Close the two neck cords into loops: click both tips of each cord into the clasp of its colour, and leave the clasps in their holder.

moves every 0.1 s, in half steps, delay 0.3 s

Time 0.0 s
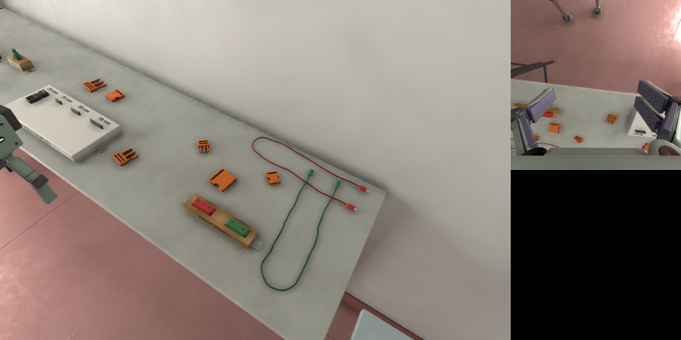C549 R410606329500600500409500542120e334564285

hold
B505500500
B517500500
B533500500
B548500500
B556500500
B557500501
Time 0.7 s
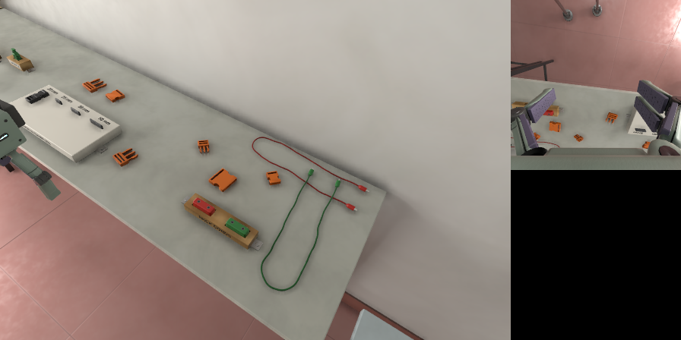C549 R412605332500600500409500542120e335564287

B553500501
B542500500
B526500500
hold
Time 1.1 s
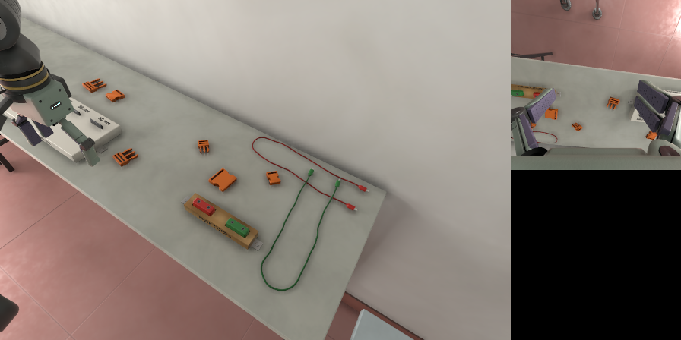C549 R422606356500600500409500542120e346564311

hold
hold
hold
hold
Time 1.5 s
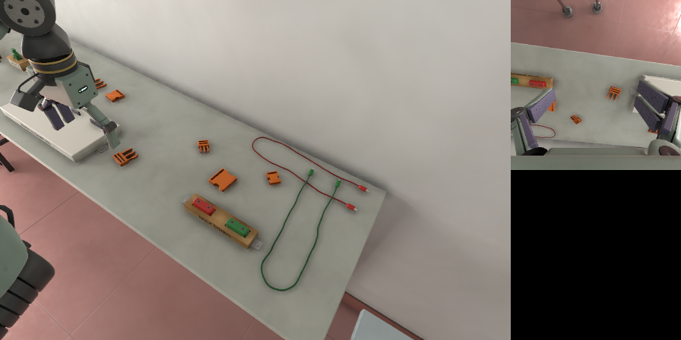C549 R425606362500600500409500542120e349564317

hold
hold
R520504504500500500460
R543508509500500500460
R575518515500500500460
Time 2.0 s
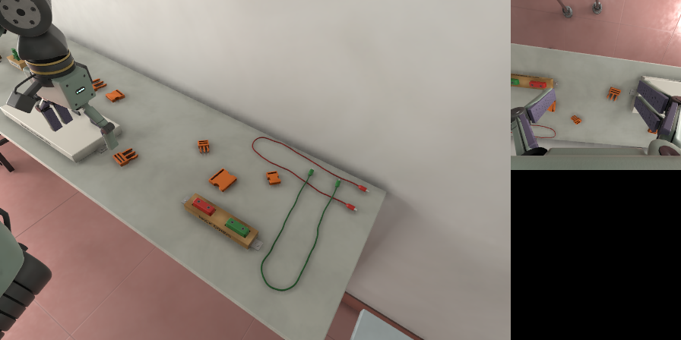C549 R425606361500600500409500542120e349564316

R596528521503500500460
R609532524504500498460e567504599
R612532524503502497460e576512602
R611534523503500497460e579514594
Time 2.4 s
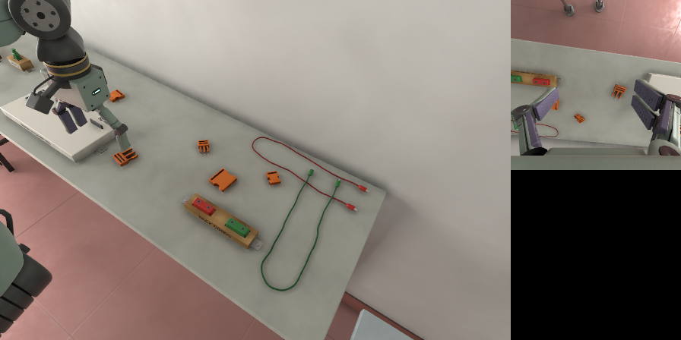C549 R435608363500600500409500542105e356560328

R611534523503500497460e586526592
R611534523503500497461e592532586
R612534524e597518572
R612534524
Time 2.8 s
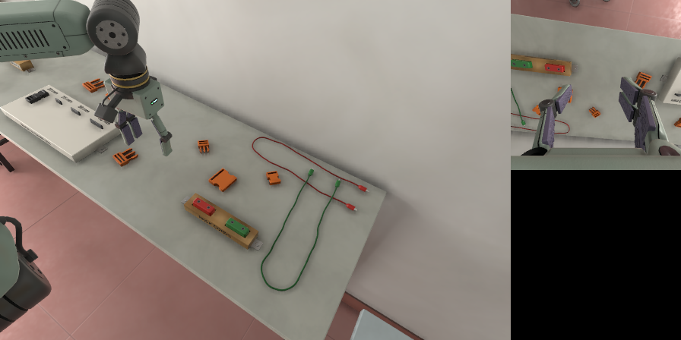C549 R458615368500600502409499542069e373563348

R611534523504500498500
R611536523
R612536524503502497500
R612534524503502497500
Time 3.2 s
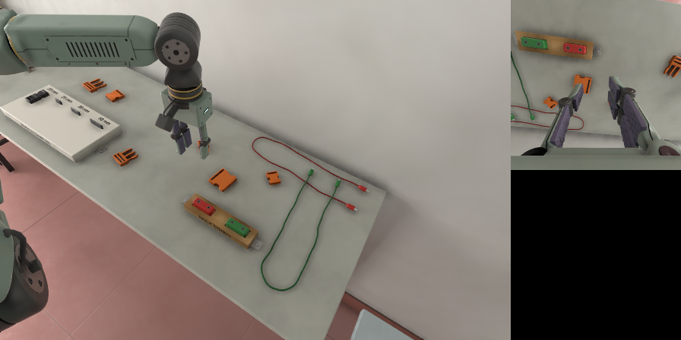C549 R478621373501600502410500543037e388566358

R609534524
R609534524
R612536524503500497500
R609536524
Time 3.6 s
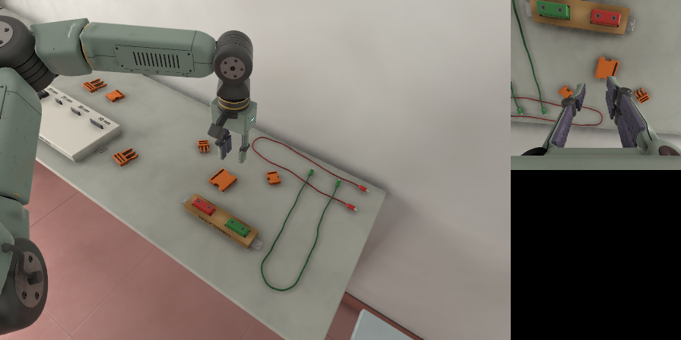C549 R500628377501600503410500543035e409568367

R609536524504500498500
R609536524504500498500
R605536523
R591532521503500497500
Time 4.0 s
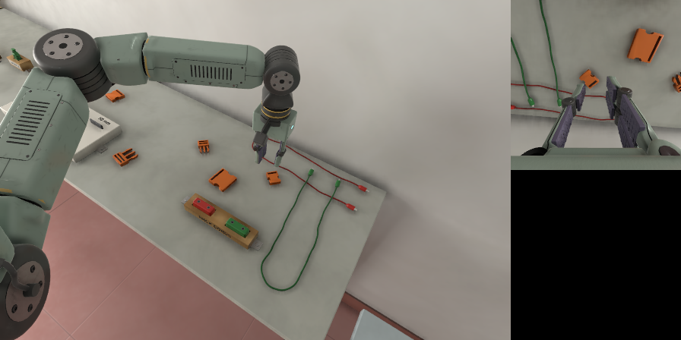C549 R525636383502600504410500543035e437575370

R573528517
R548520513
R527514508
R512508505
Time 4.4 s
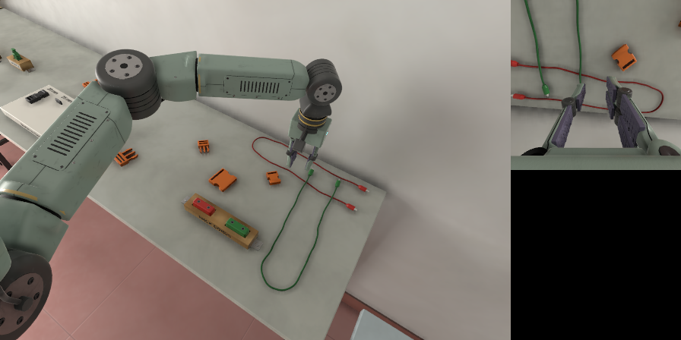C549 R545643387502600506410500544035e457581366

R504502501501500499500
hold
hold
R501516501501508499493
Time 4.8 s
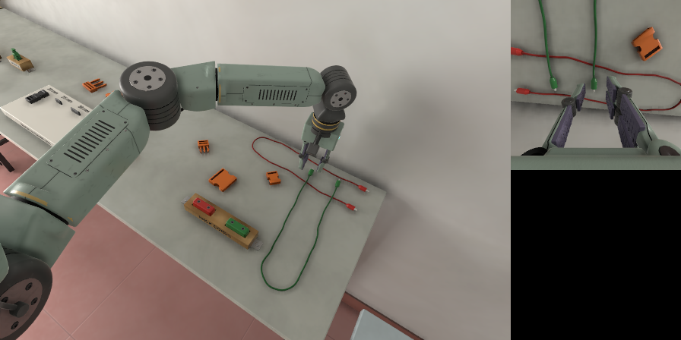C549 R551645388503600506410500543035e461583365

R504532501501512499488
R503540503500510500500
R501532501500504500500
R500524500
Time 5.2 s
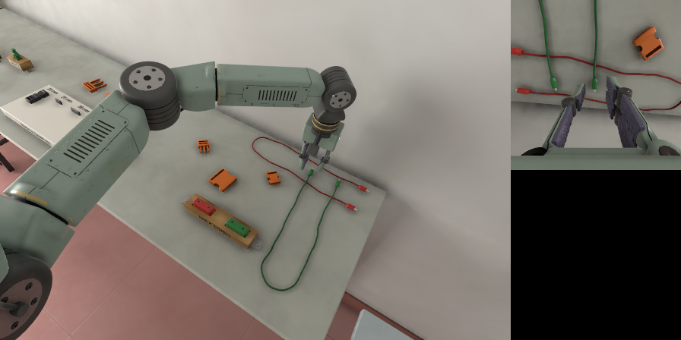C549 R551647388504600507411500546033e460584365

R500516500
hold
hold
R499502499
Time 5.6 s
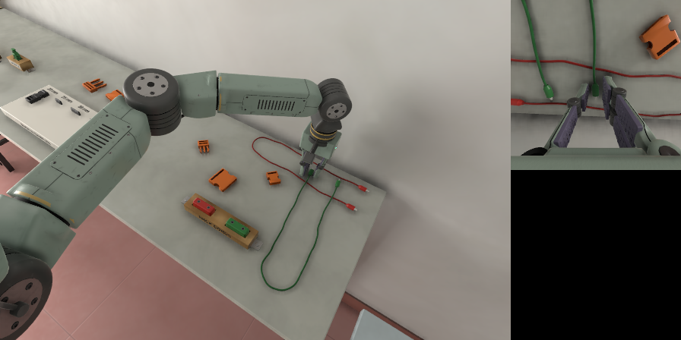C549 R551653388504600507413500549023e461586365

R497498497
R495498490
R493498486
R494500489
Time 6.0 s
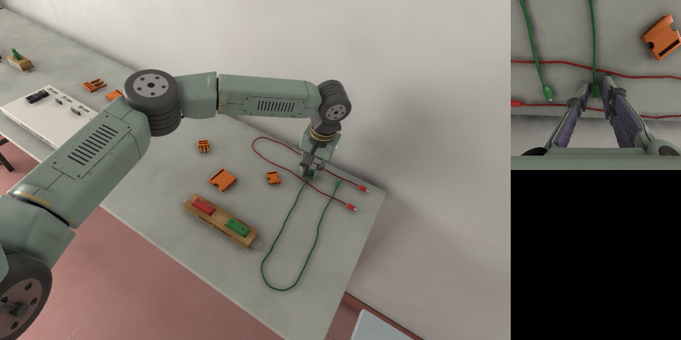C549 R551653388504600507413500549023e461587365

hold
R499502499
R501504499
R500504500500500500478
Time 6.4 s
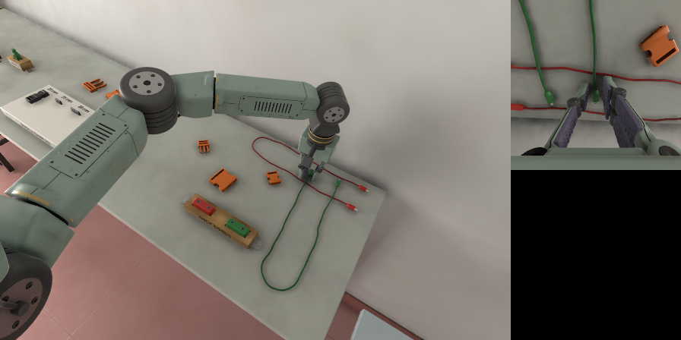C549 R550653386504600507413500549023e459586366

hold
hold
R501502499
hold
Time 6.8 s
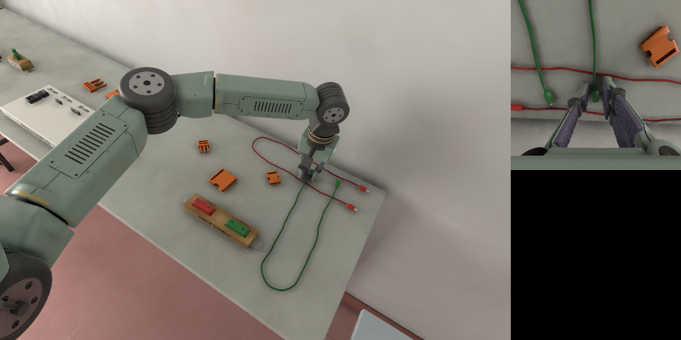C549 R550653386504600507413500549019e459586366

hold
hold
hold
hold
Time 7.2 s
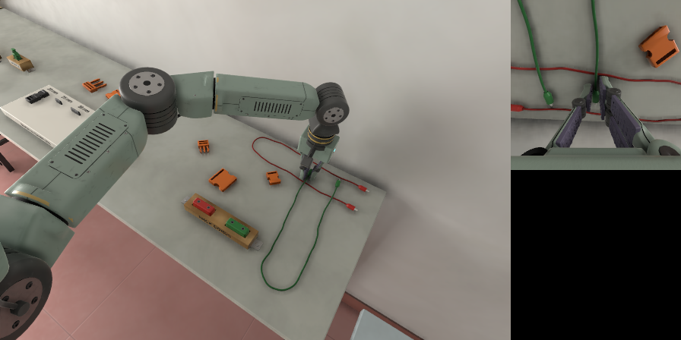C549 R550654386504600507413500549011e459586366

hold
R500486500
R500466500
R497428500500498500500
R494396500500494500500
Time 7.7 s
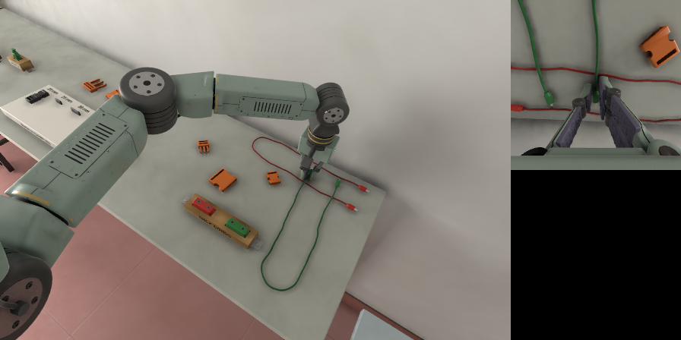C549 R550654386504600507413500549011e459586366

R487382497500486500500
R478382491496476502500
R462400480483468507500
R451422468468466512500
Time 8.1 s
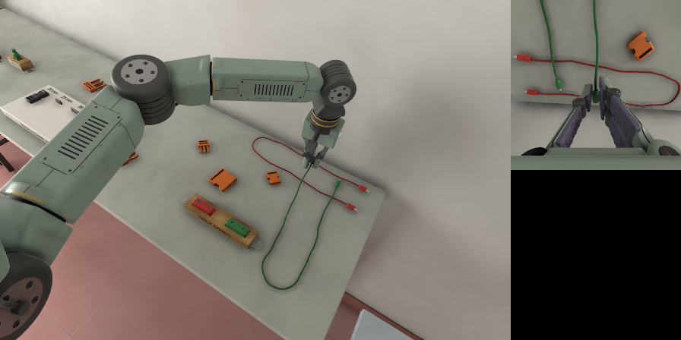C549 R549635386504600507411501545011e457577365

R448450459456470514500
R449470455447476515500
R450484453443480513500
R449492452441482509500
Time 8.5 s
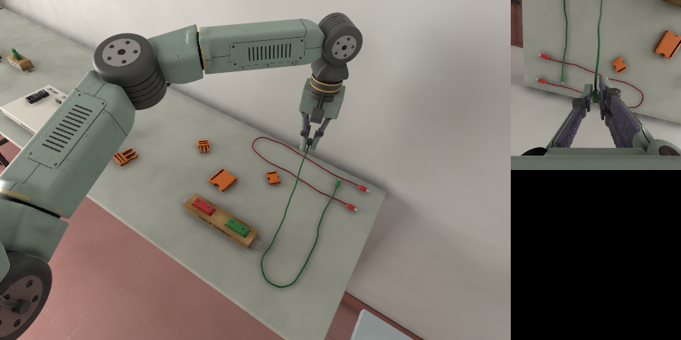C549 R540618380498599489403501524011e455570364

R449496449440482508500e460528518
R449500446440484508500e452532519
R448504444439484505500e445546523
R447510442439486502500
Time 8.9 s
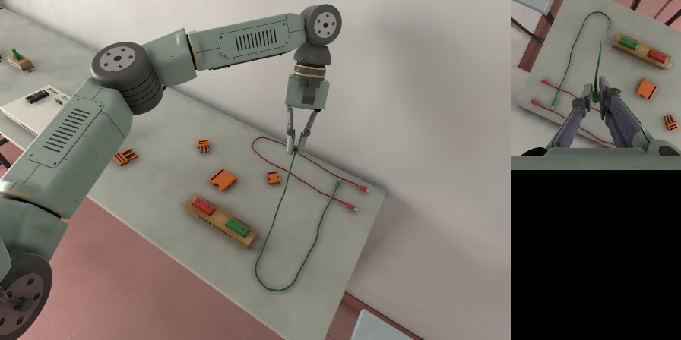C549 R530615370496587451401501510011e449576367

R445516441438486501500
R447520440439486499500
R447528437440486498500
R445538435439488497500e412610497
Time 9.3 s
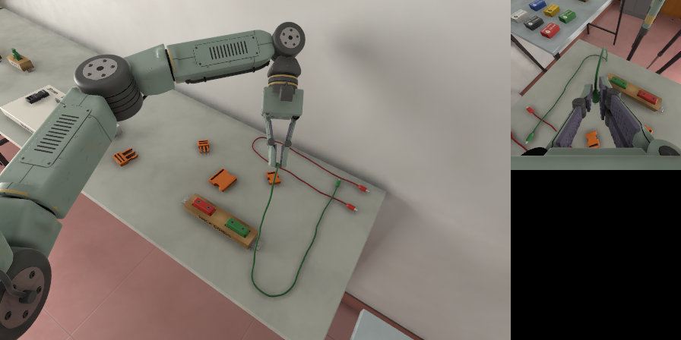C549 R519616358501560420400501500011e436588372

R450558442445490496500e424612486
R456578447450490496500e433620476
R471582464466494496500e459600474
R487570481483496498500e482562481
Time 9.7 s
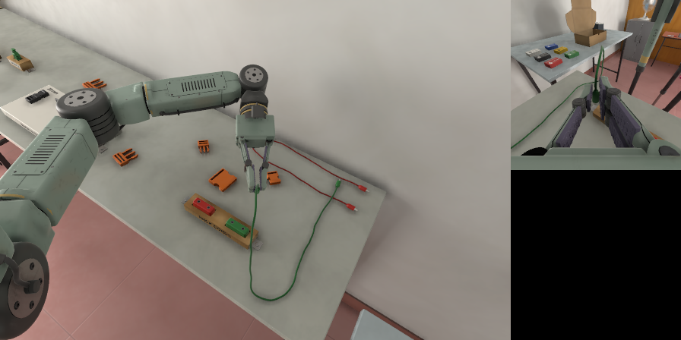C549 R508623346509525404400500491011e419609372

R497552492
R500534497500500500500
R500516500
hold
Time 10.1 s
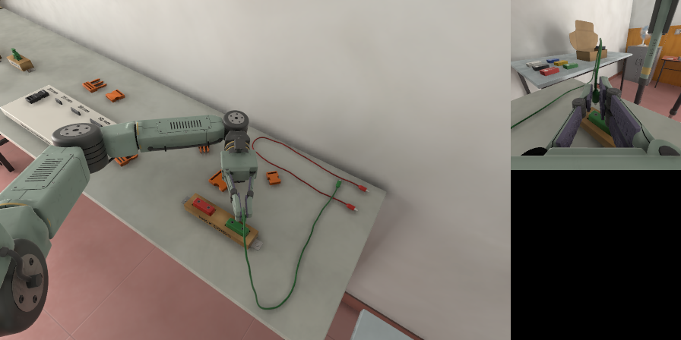C549 R505638341513508401401500487011e413624368

R500500500500500500500
hold
R500500500
hold
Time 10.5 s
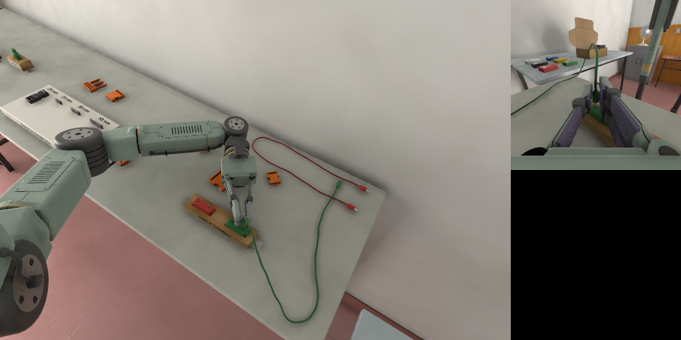C549 R505640341513509401401500487011e414625367

R500502500
R500504497
R500506497
R501506499
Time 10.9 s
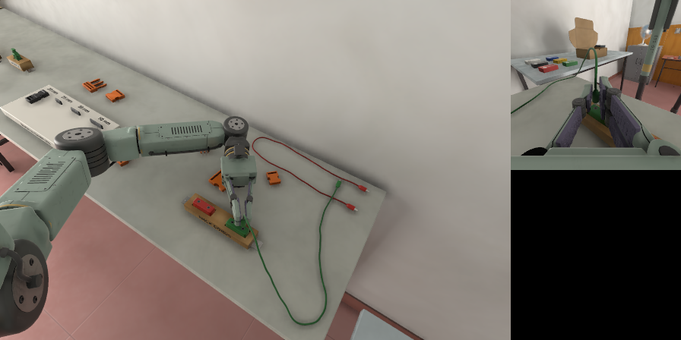C549 R505640341513508401401500487011e414625367

R500508500
R500510500
R499510501
R499510501
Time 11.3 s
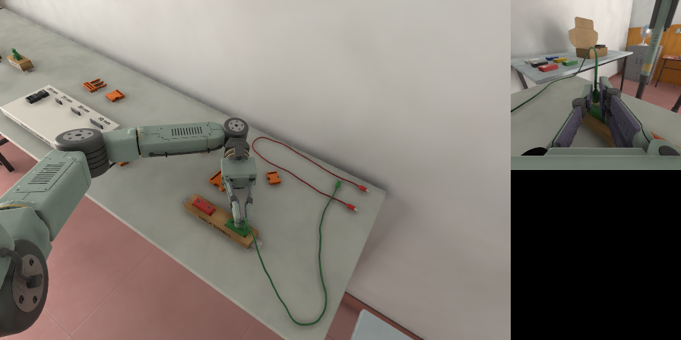C549 R505641340513508401401500487011e414626367

R500508500
hold
hold
hold
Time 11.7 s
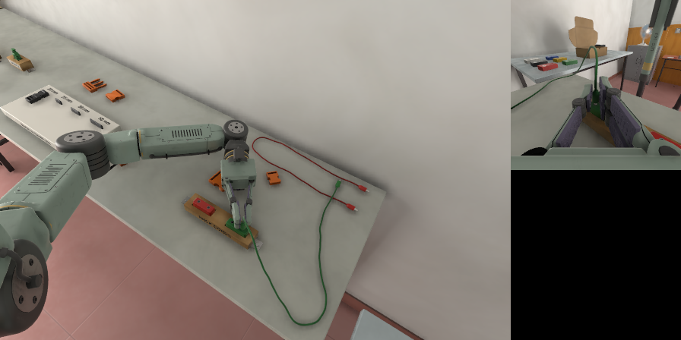C549 R504642341513508401401501487011e414626367

R500512500
R500516500
R501520499
R501522499
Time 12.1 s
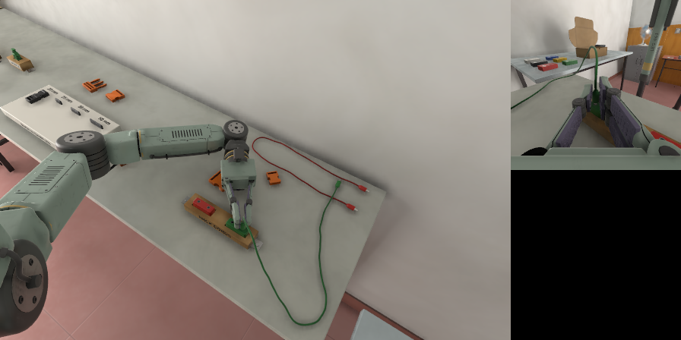C549 R504642341513508401401501487011e414627367

hold
hold
R501506499
R501502499503500503515
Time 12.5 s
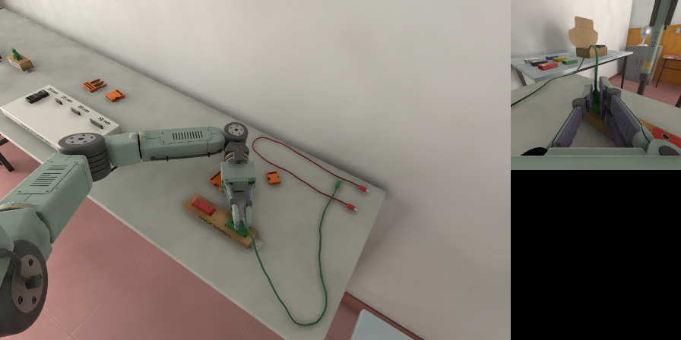C549 R504644341513507401401501487011e414628366

R500500500
hold
R500500500501500499500
hold
hold
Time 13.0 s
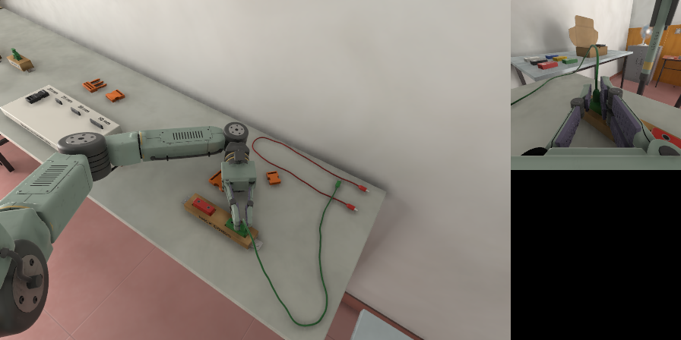C549 R505644341513508401401500487022e414627367

hold
R497496516
R496492531
R503476532504502501500e516470512
R516464522511504502500e527454518
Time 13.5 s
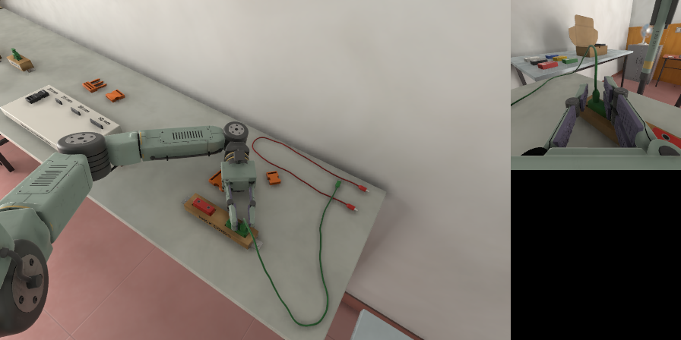C549 R505644341513508401401501487026e414627367

R541458526529510504500
R566464534544516504508
R582474540554520502500
R585484540558522501500
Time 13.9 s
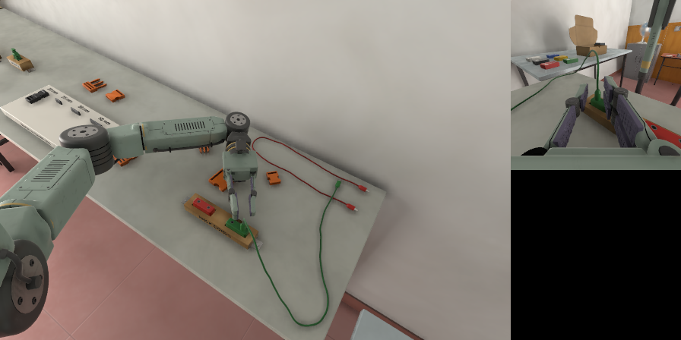C549 R506639347511514402401500489026e420618370

R583490539558520498500
R582494537556520497500
R583498539558520495500e604424469
R583502539558520492500e594430463
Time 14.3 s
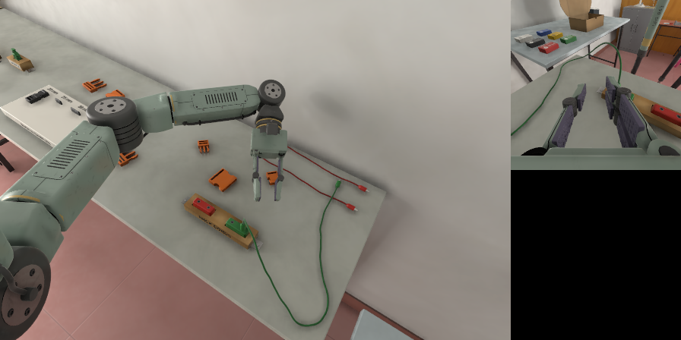C549 R520634354499545410400500502034e439604372

R583504539560520489500
R583508539560520486500
R583510539559520485500
R582514540557520484500
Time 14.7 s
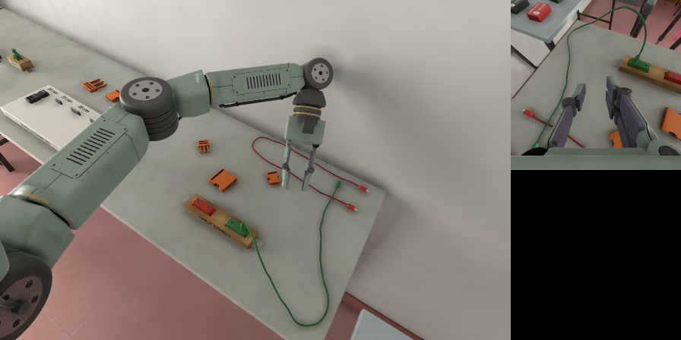C549 R537633362490575435401500516034e460590366

R582520540557520481500
R578526539555520480500
R566536531547518480500
R550542525536514484500
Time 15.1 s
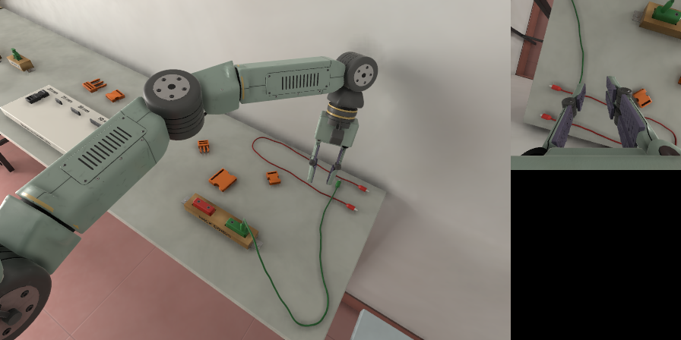C549 R553635369491595471405500530034e474581358

R528540514521508492500
R510530506
R503518503
R500508503501500499500
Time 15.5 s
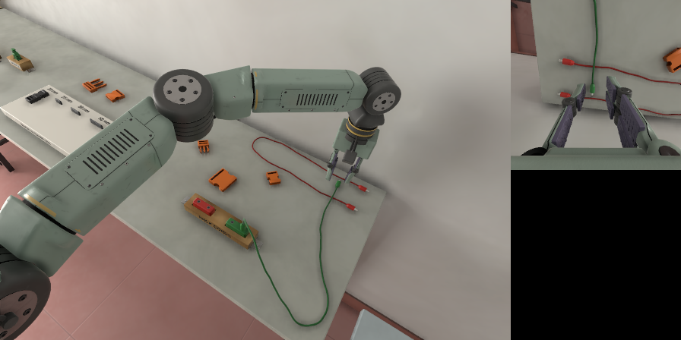C549 R567642376502600504409500542034e478580355

hold
hold
R499518499500508500493
R499536499500516500488
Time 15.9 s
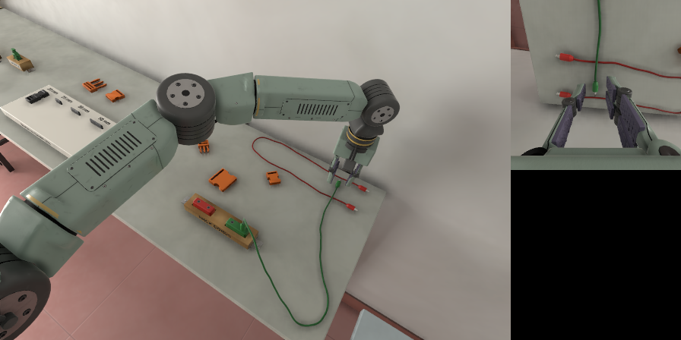C549 R568645376503600506410500543034e478581355

R497542500
R499532501
R500520500
R500514500
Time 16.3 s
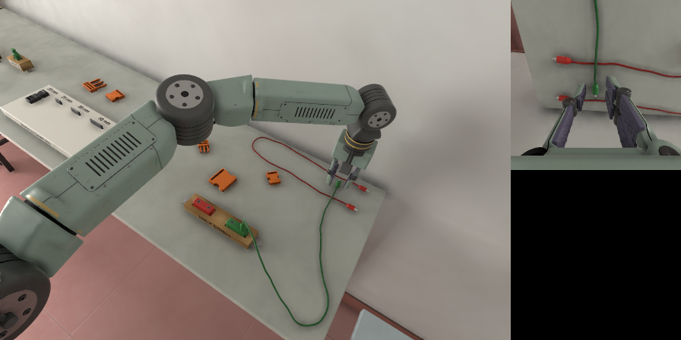C549 R568650376503600506413500549027e477584356

R500508500
hold
R500504500501502499478
hold
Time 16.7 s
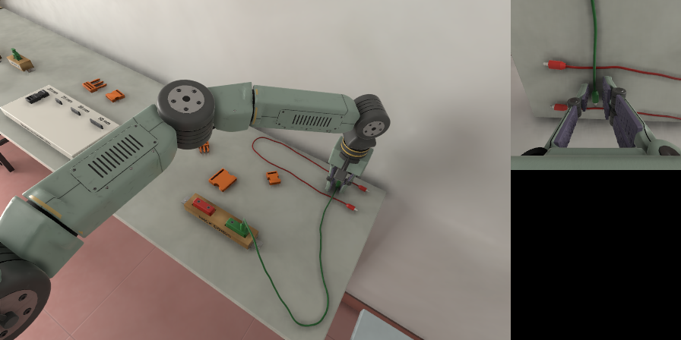C549 R568653376503600506413500549022e477585356

R500504500499500499500
hold
hold
hold
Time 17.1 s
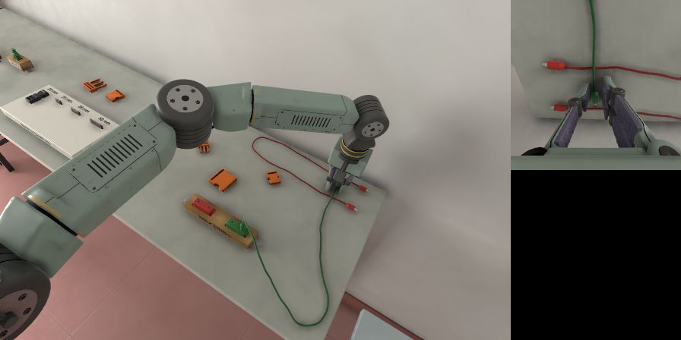C549 R568653377504600507413500550018e477585356

hold
hold
hold
hold
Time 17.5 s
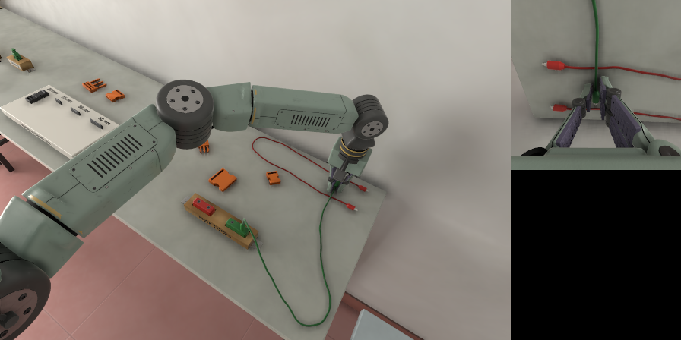C549 R568654377504600506413500550011e477585357

R500488500
R496470496497500503500
R475438489485494508500
R453420477471486515500
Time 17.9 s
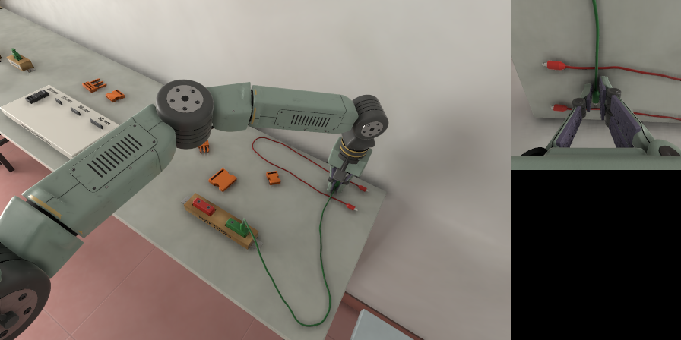C549 R568653376504600506413501550011e477585356

R432422472459480520500
R420440464450478523500
R413456463446478525500
R411466462443478522500
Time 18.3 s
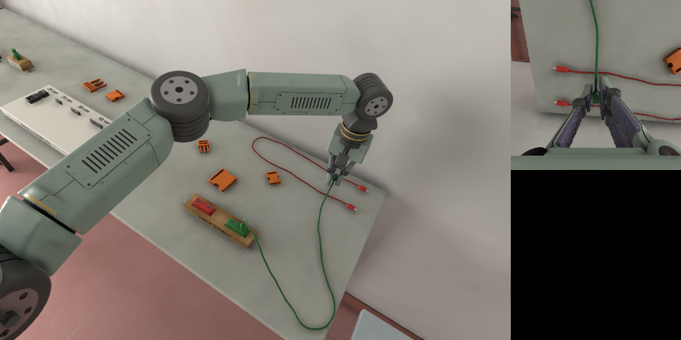C549 R560639373496599490409501542011e474580357

R414472461443478519500e445524532
R413476463443476516500
R414480461444478515500
R411484462444478512500
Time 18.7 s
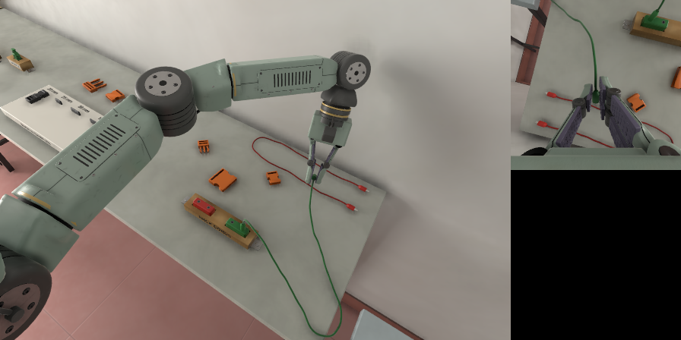C549 R542632365488587453404501527011e465583363

R413488460444478509500
R411490462441476506500
R413494460441478504500e379574516
R413502460442478502500e376578505
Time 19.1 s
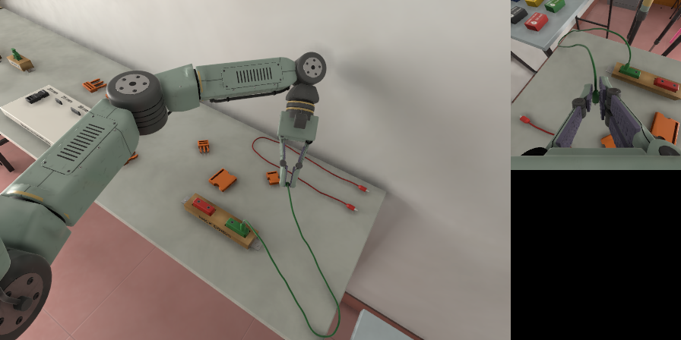C549 R525628357492563423401501511011e446593370

R414514459443478501500e376588492
R417526461446480498500
R439540473460484497500
R462550482476492497500
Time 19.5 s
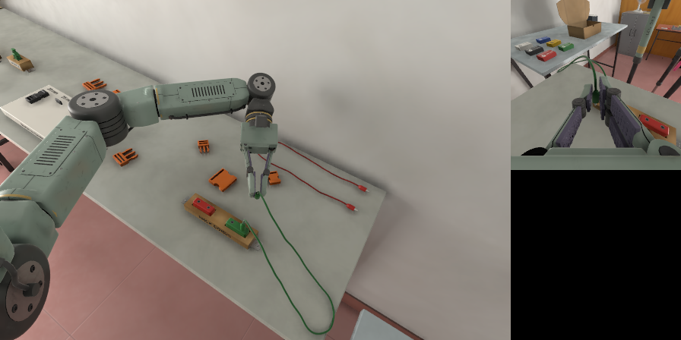C549 R510628350503533406400501497011e428604373

R484546491487496499500
R494532495
R499516499
hold
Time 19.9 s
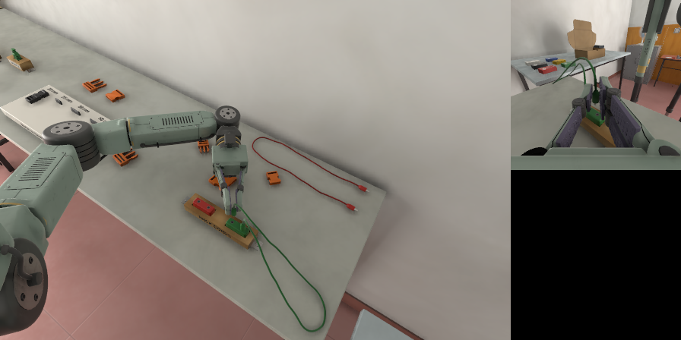C549 R498637345513508401401500487011e409623367

hold
hold
R500506500
R501510501
R501512501
